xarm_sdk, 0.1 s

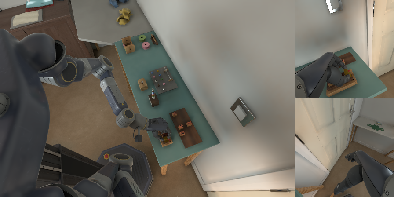R 345 -328 239, 41 26 -87, 19 -96 -20, 96, tips 15 -12 123, 21 106 124, 4 106 125, -13 107 122, -28 104 102. L 382 -13 63, 19 -39 -90, -98 1 -20, 8, tips 15 -29 124, 16 -61 125, 7 -45 62, -10 -42 56, -22 -42 51. Base. Camera 281 -225 855, 10 49 -86, 94 -32 -8
right.set_servo_cartesian([345.4, -328.1, 239.3, -167.0, -26.2, 5.5])
right.set_gripper_position(850)
right.move_thumb(14.9, -12.0, 123.1)
right.move_index(21.1, 105.6, 124.2)
right.move_middle(3.9, 106.3, 125.3)
right.move_ring(-12.6, 106.7, 121.6)
right.move_little(-28.2, 104.4, 102.2)
left.set_servo_cartesian([382.1, -12.9, 63.2, -167.3, -22.1, -95.2])
left.set_gripper_position(74)
left.move_thumb(15.1, -29.4, 124.3)
left.move_index(15.8, -60.9, 125.0)
left.move_middle(6.7, -44.6, 62.4)
left.move_ring(-10.5, -42.4, 55.7)
left.move_little(-22.2, -42.0, 50.6)
base.move(0.0, 0.0, 0.0)

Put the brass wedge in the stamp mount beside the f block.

right.set_servo_cartesian([345.4, -328.2, 239.2, -167.0, -26.2, 5.5])
left.set_servo_cartesian([383.3, -10.5, 59.8, -166.8, -22.3, -93.9])
left.set_gripper_position(0)
left.move_thumb(17.0, -45.4, 119.4)
left.move_index(18.4, -45.4, 119.3)
left.move_middle(6.6, -44.6, 62.3)
left.move_ring(-10.2, -42.3, 56.0)
left.move_little(-21.8, -42.0, 50.4)
base.move(0.0, -0.1, 0.0)
